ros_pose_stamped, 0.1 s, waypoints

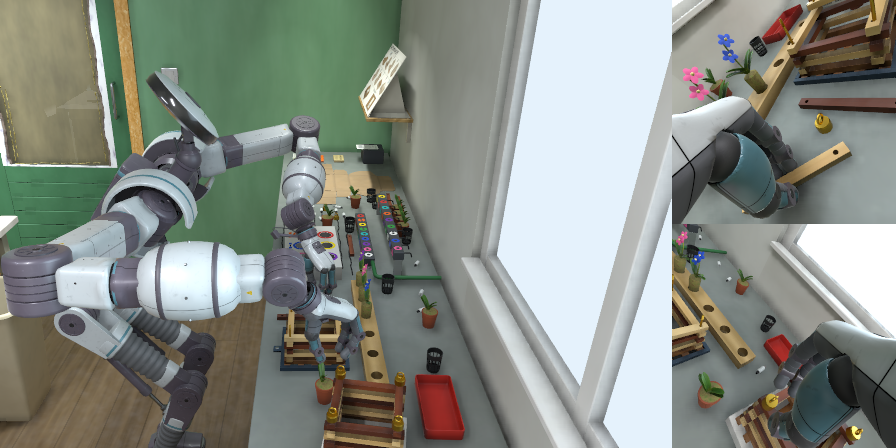R 564 -615 220, 1 0 -100, 90 43 1, 30, tips 21 33 153, 34 83 154, 9 83 154. L 547 -46 21, 0 0 -100, -72 69 0, 13, tips 21 -38 154, 34 -71 155, 9 -72 155. Base. Camera 507 -1596 976, 5 91 -42, 100 -4 3
right_pose: {position: {x: 0.5638, y: -0.6149, z: 0.2200}, orientation: {x: 0.533, y: 0.846, z: 0.001, w: 0.005}}
right_gripper: {position: 0.0301}
right_thumb: {thumb_x: 0.0215, thumb_y: 0.0328, thumb_z: 0.1531}
right_index: {index_x: 0.0336, index_y: 0.0833, index_z: 0.1541}
right_middle: {middle_x: 0.0090, middle_y: 0.0832, middle_z: 0.1542}
left_pose: {position: {x: 0.5467, y: -0.0458, z: 0.0210}, orientation: {x: -0.391, y: 0.920, z: 0.002, w: 0.001}}
left_gripper: {position: 0.0129}
left_thumb: {thumb_x: 0.0211, thumb_y: -0.0382, thumb_z: 0.1539}
left_index: {index_x: 0.0337, index_y: -0.0715, index_z: 0.1552}
left_middle: {middle_x: 0.0095, middle_y: -0.0716, middle_z: 0.1549}
base: {forward: 0.0000, left: 0.0000, turn_left: 0.000}

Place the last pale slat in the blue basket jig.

right_pose: {position: {x: 0.5642, y: -0.6143, z: 0.2189}, orientation: {x: 0.533, y: 0.846, z: 0.003, w: 0.002}}
right_gripper: {position: 0.0308}
right_thumb: {thumb_x: 0.0207, thumb_y: 0.0320, thumb_z: 0.1531}
right_index: {index_x: 0.0336, index_y: 0.0833, index_z: 0.1540}
right_middle: {middle_x: 0.0090, middle_y: 0.0823, middle_z: 0.1541}
left_pose: {position: {x: 0.5471, y: -0.0457, z: 0.0204}, orientation: {x: -0.386, y: 0.923, z: -0.001, w: 0.000}}
left_gripper: {position: 0.0000}
left_thumb: {thumb_x: 0.0242, thumb_y: -0.0638, thumb_z: 0.1451}
left_index: {index_x: 0.0316, index_y: -0.0620, index_z: 0.1507}
left_middle: {middle_x: 0.0081, middle_y: -0.0631, middle_z: 0.1495}
base: {forward: -0.0002, left: -0.0002, turn_left: 0.000}
